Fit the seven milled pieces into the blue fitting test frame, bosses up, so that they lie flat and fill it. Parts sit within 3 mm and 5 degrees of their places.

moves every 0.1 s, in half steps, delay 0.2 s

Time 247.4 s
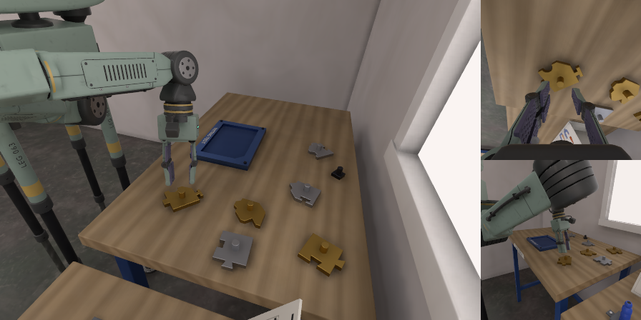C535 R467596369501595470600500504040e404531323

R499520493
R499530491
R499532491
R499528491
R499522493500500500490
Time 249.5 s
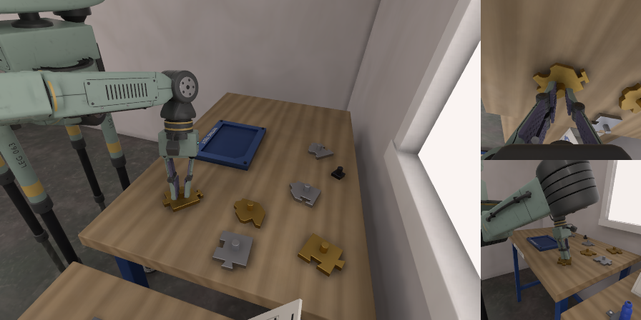C535 R467604366501595470600500504016e403534322

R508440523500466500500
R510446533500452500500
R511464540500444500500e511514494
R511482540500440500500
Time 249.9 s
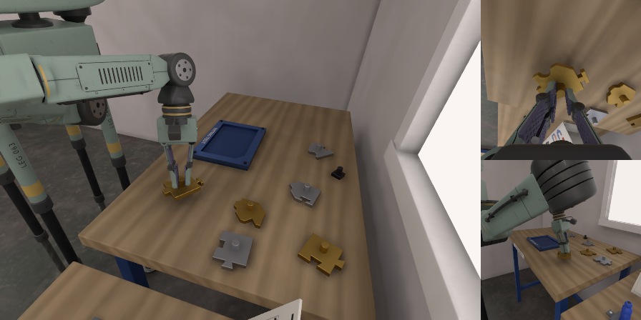C535 R468594370506595471597500523016e402532322

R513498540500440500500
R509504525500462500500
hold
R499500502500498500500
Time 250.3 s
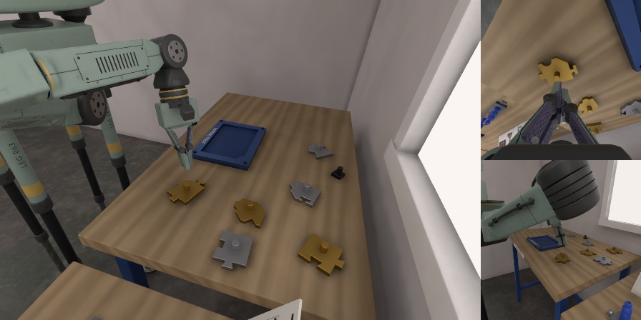C535 R471591379518595476578500562000e405536321

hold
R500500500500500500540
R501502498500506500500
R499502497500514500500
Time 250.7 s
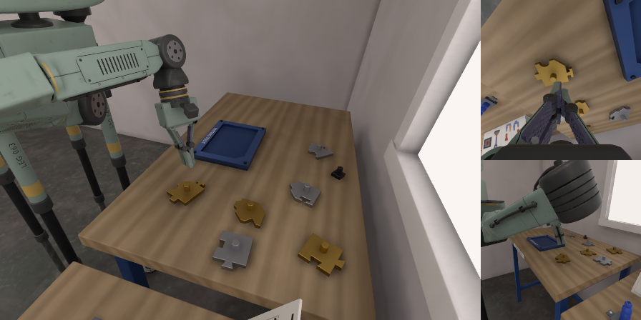C535 R471591379519595476578500563000e405536321

R495506496500528500500
R493508491500542500500
R494512489500552500500
R493514491500554500500e517486507
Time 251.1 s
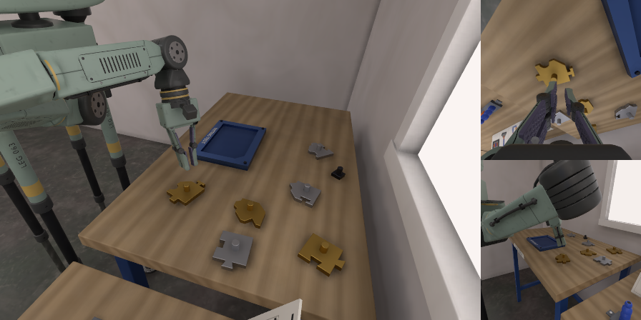C535 R470592378514595473589500546028e406532323

R492516492500546500500e521514496
R496514494501532498500e518524493
R498510495500518500500e511514496
R498506499
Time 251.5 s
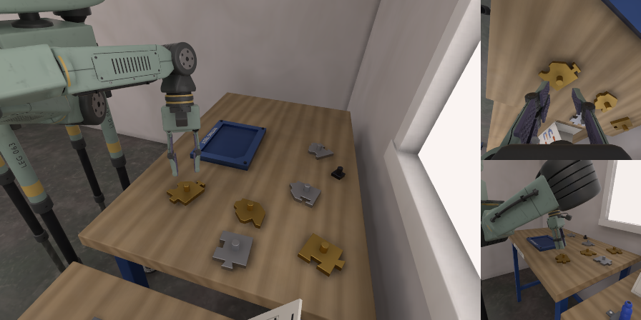C535 R469595376505595470599500515040e410533323

hold
hold
hold
hold
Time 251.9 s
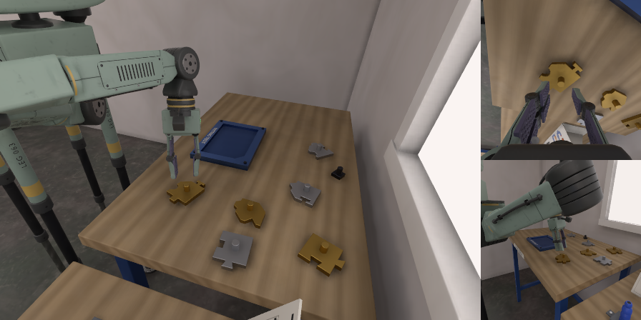C535 R469596376504595470599500513040e411534323

hold
R502510496
R501522492
R502532490
R502534490
R501530492
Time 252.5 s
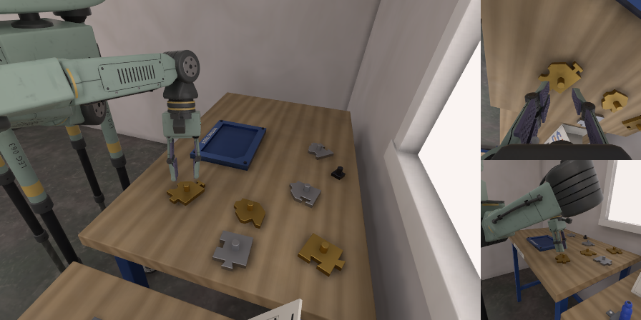C535 R469599375503595470599500513040e411535322

R501524494500500500490
R500514496
R499506497
R501502498
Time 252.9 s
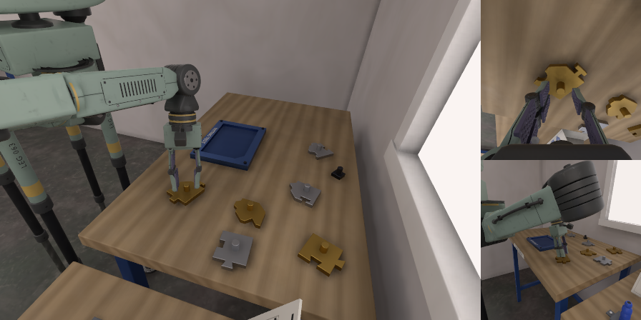C535 R469605373503595470599501513039e410538321

hold
hold
R500500500500500500470
hold
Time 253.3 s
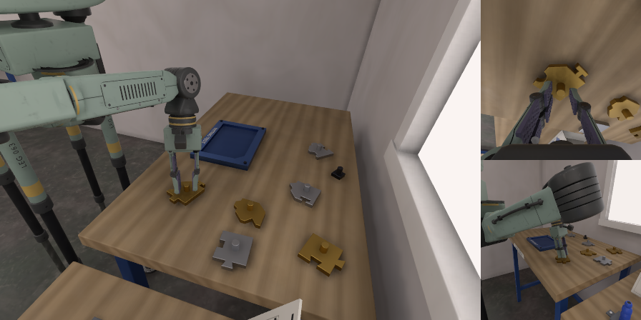C535 R469605373503595470599500513030e410538321

hold
hold
hold
hold
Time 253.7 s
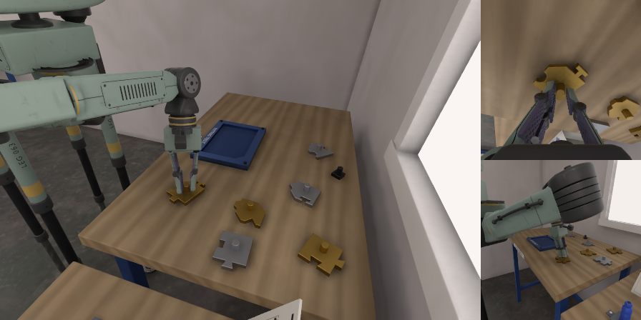C535 R469605373503595470599500513016e410538321

hold
hold
R500490500
R499480502
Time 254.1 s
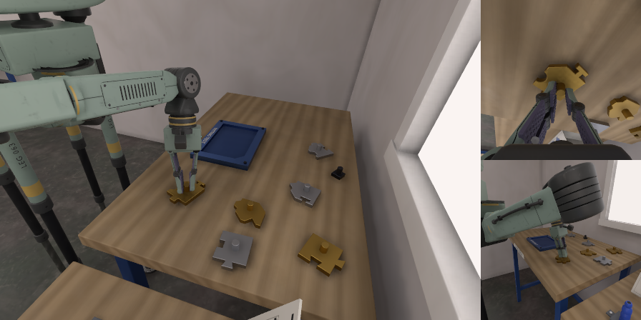C535 R469605373503595470599500513016e410538321

R501462507500492500500
R503448512500482500500
R507442525501466498500
R509446534500450500500
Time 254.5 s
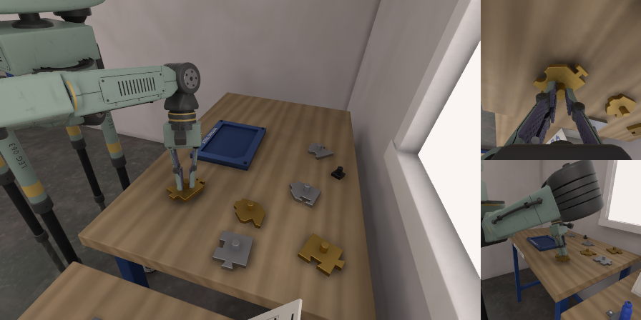C535 R469600374505595470599500517016e409535322

R511464541500442500500e519514497
R512482542500440500500
R514492543500438500500
R512496542500438500500
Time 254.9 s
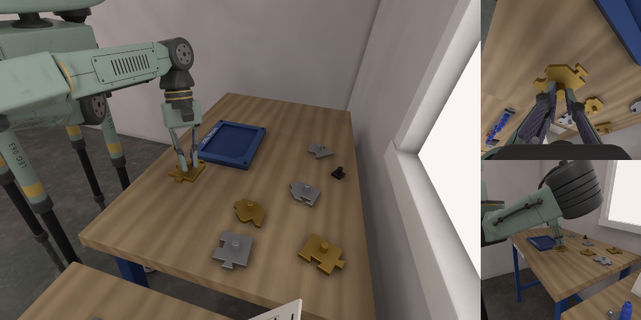C535 R472591382517595475583500555016e412537322

R512496544500438500500
R512498544500438500500
R512498544500438500500
R512498544500438500500
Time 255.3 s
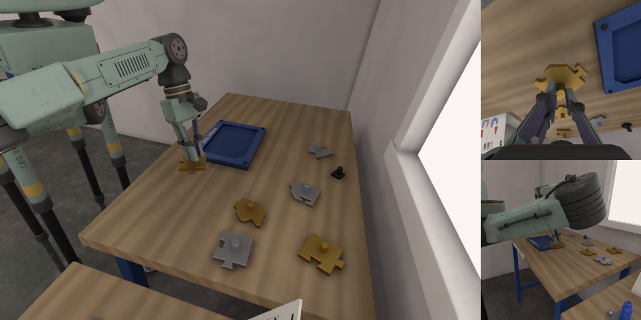C535 R474591390525595483555500583016e417543321

R512496544500438500500e528542495
R511496541500440500500e530540500
R511498541500440500500
R510498543500438500500
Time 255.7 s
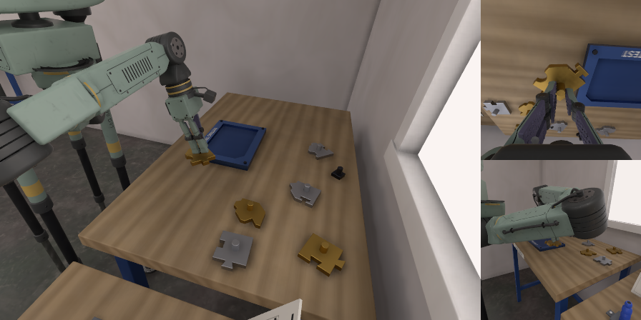C535 R476591399530595496512500599016e423551321

R511496546502438501500
R512496544502438501500
R510498543500438500500
R510498543501438498500
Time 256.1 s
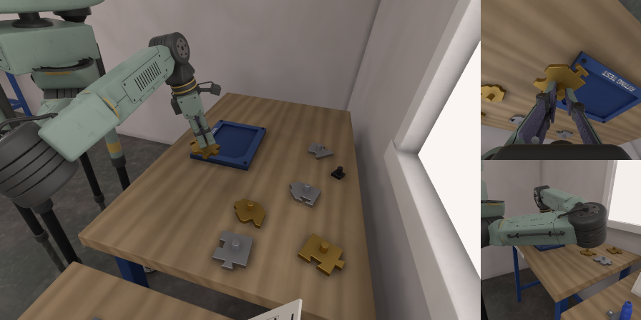C535 R479591410528596511463500593016e430557322

R508496543501438498500
R508496543500438500500
R510498543500438500500e550530526
R511498541500440500500
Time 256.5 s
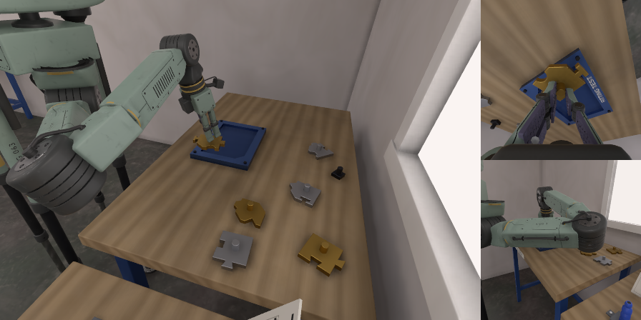C535 R480591418521595521429500570016e439563326

R508496543501440498500
R508496543501440498500
R508496543500438500500
R511498541500438500500
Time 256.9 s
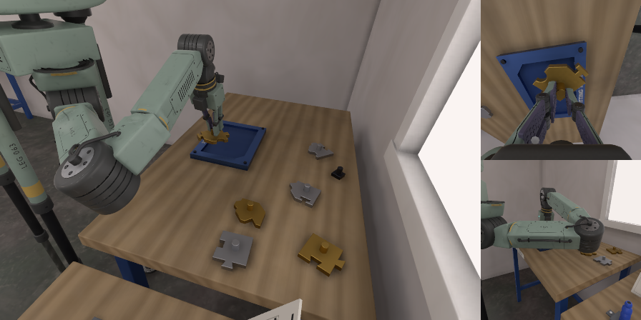C535 R482591427510595529405500532016e449568332

R511498541501440498500
R509498541501442498500
R508504538499444497500
R507512534498450499500e533484534
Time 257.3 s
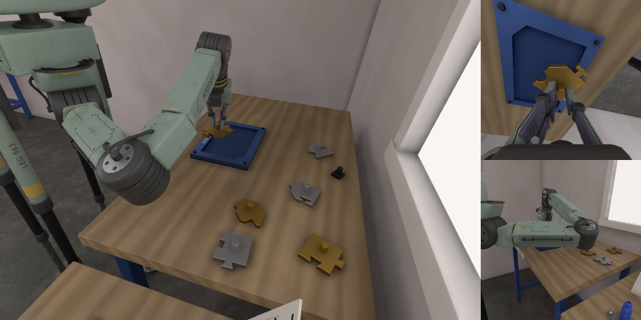C535 R485591437495595530402500483016e459570342

R504518521500466500500e516482518
R502522512500482500500e506500507
R500524504501492498500e500514500
R500520500
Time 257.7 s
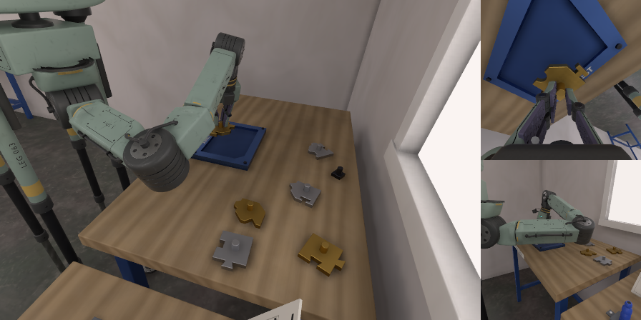C535 R486594442487595527409500458016e464569347

R501512498
R500508500
R500502500
hold
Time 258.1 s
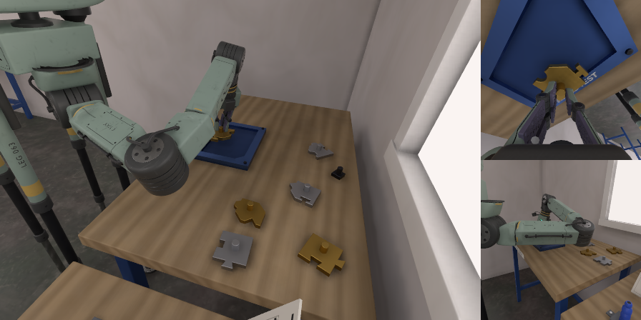C535 R486599442487595527410501456016e464572346

hold
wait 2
R500498500
R500502500
R500506500
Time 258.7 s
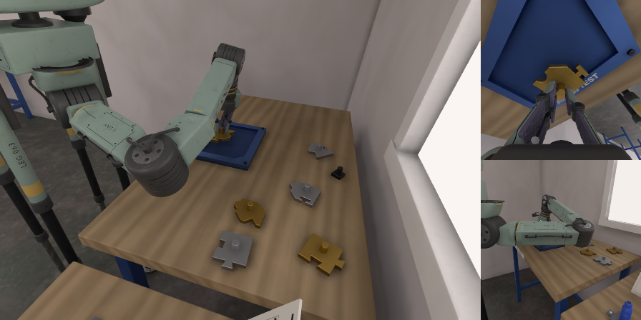C535 R486600442488595527410501456016e464572346

R501508498
R499508497
R498508499
R500508500
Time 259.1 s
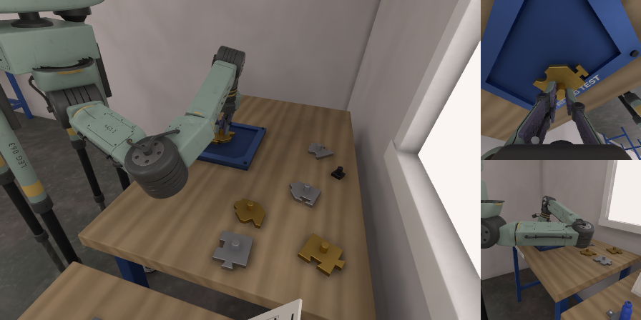C535 R486602442487595527410501456016e463573346

R500504500
R500500500
hold
R500498500
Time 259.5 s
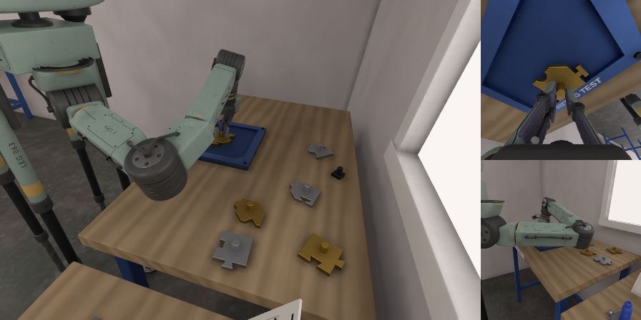C535 R486603442487595527410501456016e463574346

hold
hold
R500500500500500500510
R500500500500500500508
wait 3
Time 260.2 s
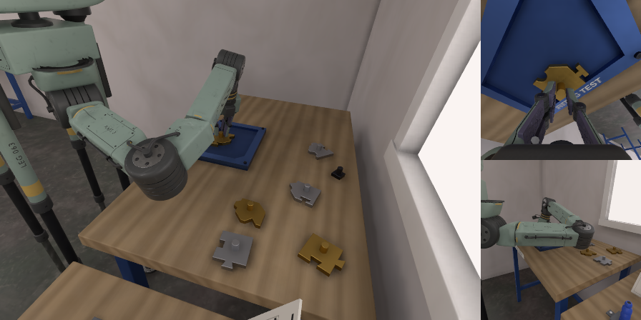C535 R486603443487595527410500456025e463574346

hold
hold
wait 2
R500492500
R500482500
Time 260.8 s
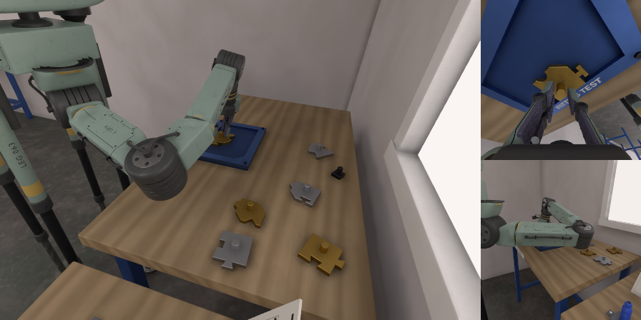C535 R486603443487595527410501456024e463574346

R501466498
R501454494500502500500
R505452478500512500500
R510460456502524501516
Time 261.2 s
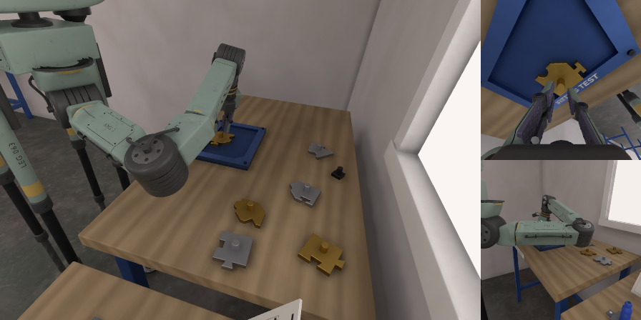C535 R486597442488595527410501456024e464570346

R517476429502538501500
R523490410502548501500
R525496400502552501500
R524500397499554502500
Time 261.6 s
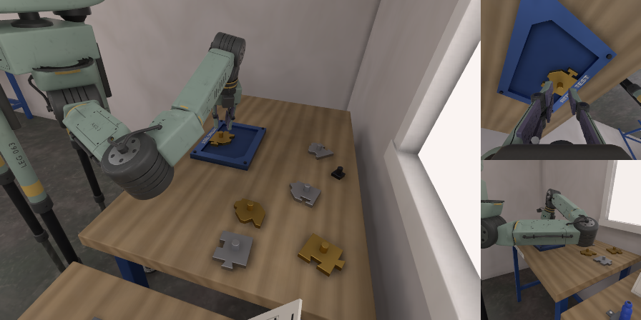C535 R489591428495595531402501481034e454568336

R524500397499556502500
R525500395500556500500
R527500396500554500500
R526500398500554500500
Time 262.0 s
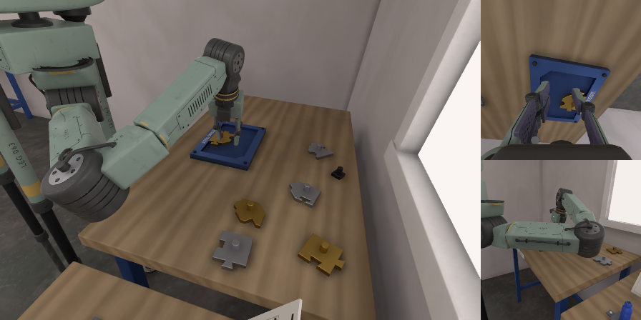C535 R495591406507595531402500521040e437569325

R524500397500554500500e439506476
R524500399500554500500
R524504397501554498500
R524506397499554497500
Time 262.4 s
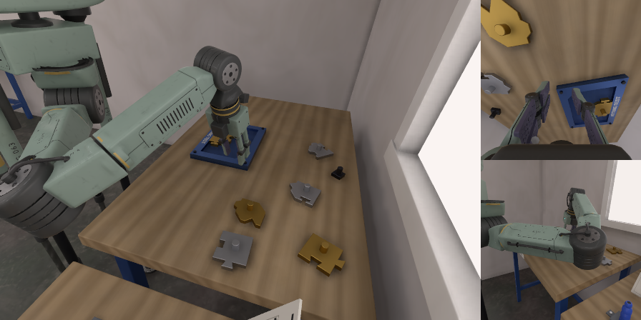C535 R501591385518595527418499558040e423570319

R524510399500552500500
R524514408500548500500
R517516429498538499500
R510516456498524499500
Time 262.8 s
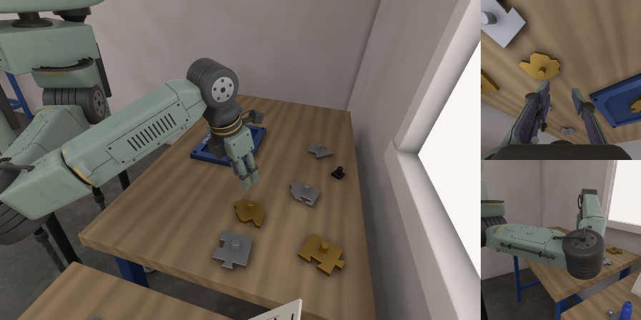C535 R506593364527594519446499584040e414570316

R506510481
R502508494500504500500
hold
hold
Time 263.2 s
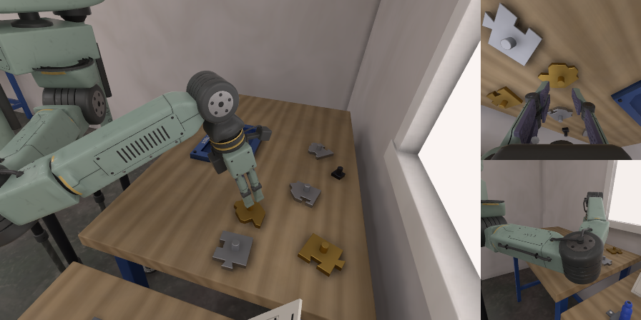C535 R508596358529594515456499590040e412571316

hold
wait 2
R504510502
R507522505
R510532507
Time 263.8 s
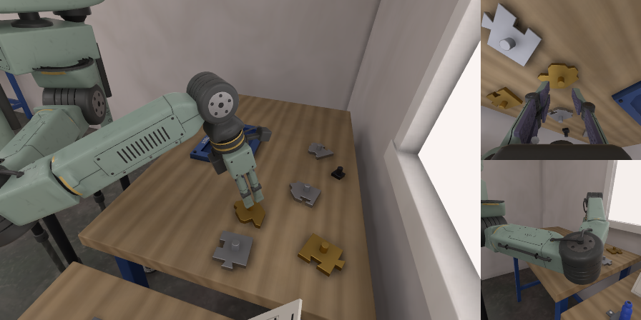C535 R508596358529594515456500590040e412571316

R510534507
R511530505
R507524503499500497490
R504514502
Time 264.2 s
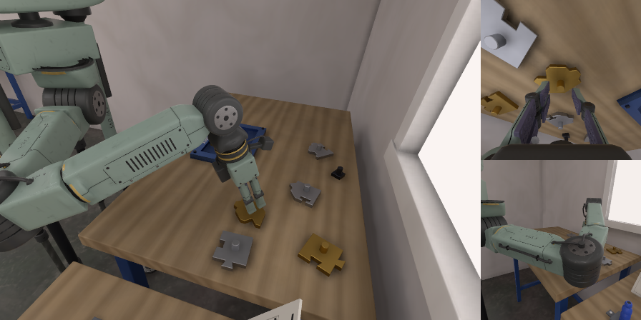C535 R510603359529594515456499590040e413574316

R502508501500500500500
hold
hold
R500498500500500500470
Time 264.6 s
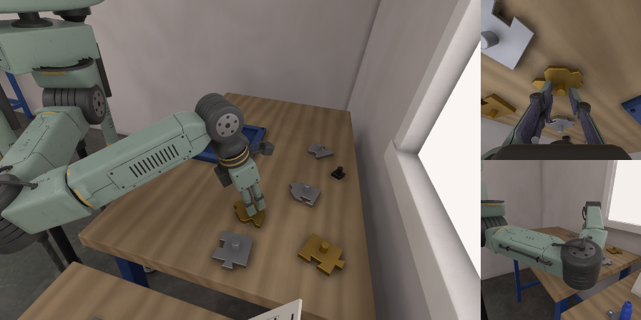C535 R511605359530594515456500590030e413576317

hold
hold
hold
hold
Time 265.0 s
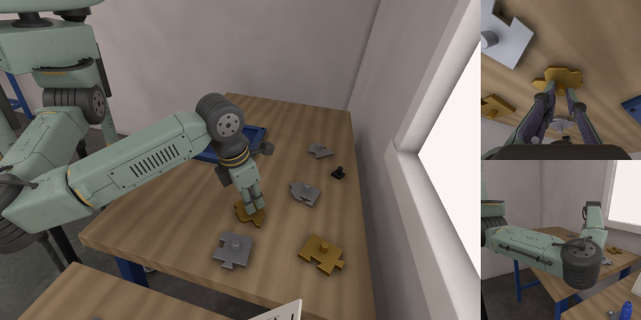C535 R511605359530594515456500590016e413575317

hold
hold
hold
R500492500
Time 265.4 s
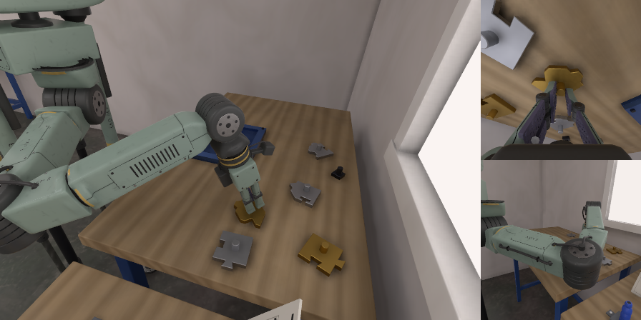C535 R511605359530594515456500590016e413575317

R499482502
R499462508500506500500
R497446518500514500500
R493438536500526500500e517462501
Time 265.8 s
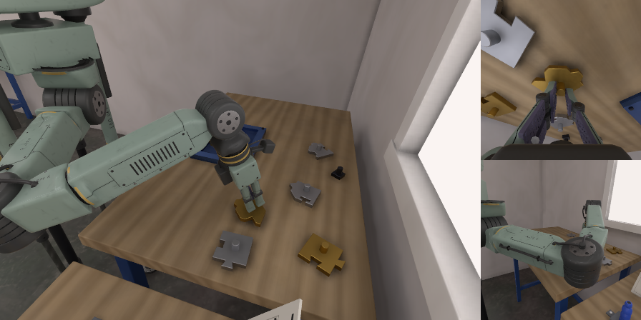C535 R510602360530594515457500590016e414573316

R492446549500534500500
R493462558498540499500
R491480561500542500500
R491492561501544498500
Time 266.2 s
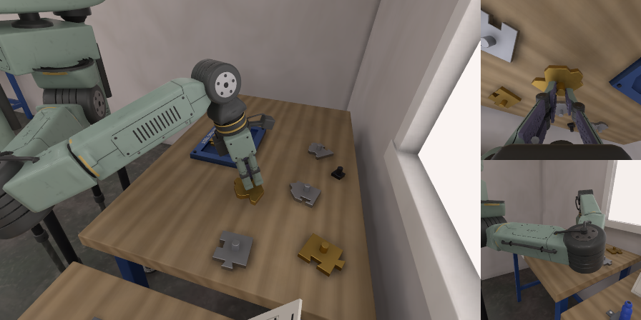C535 R509591371533594505483501599016e419564318

R492496560500544500500
R491496561500544500500
R490496563502544501500
R489498561502544501500e555470528
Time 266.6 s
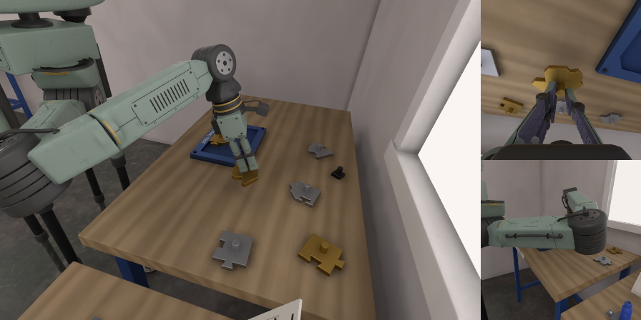C535 R507590382533594496511500599016e427556321

R489498561500544500500
R491498561500544500500
R490496563500544500500
R489496561500544500500
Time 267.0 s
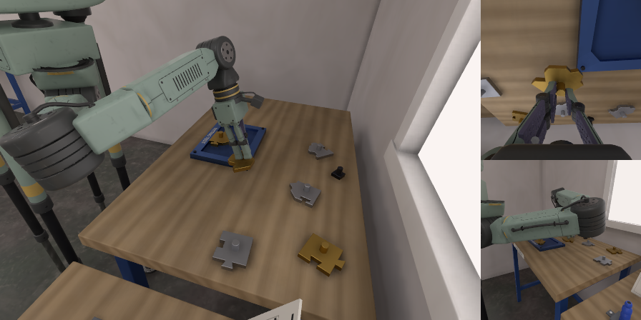C535 R505591395530594486543500590016e439548329

R489496561500544500500
R491498561502544501500
R491500561500544500500
R491504557500540500500
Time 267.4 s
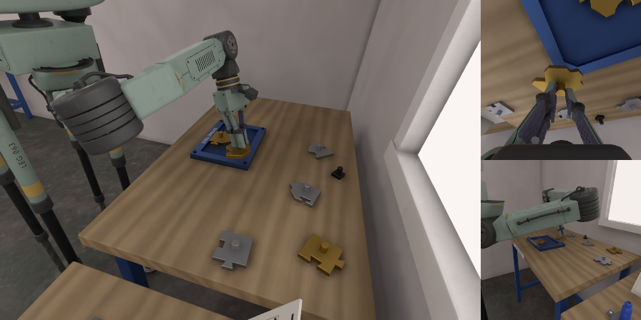C535 R503591409524594477570500572016e452541340

R491510551501536498500
R494518534501524498500
R497524518502512501500
R497524507
